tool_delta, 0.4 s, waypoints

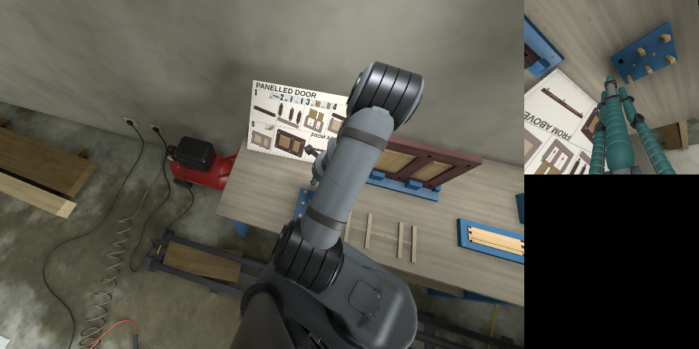R 215 805 328, 3 99 13, -11 13 -98, 27. Base. Camera 1720, 0 91 41, 100 0 0

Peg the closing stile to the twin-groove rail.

R464521520468498520500
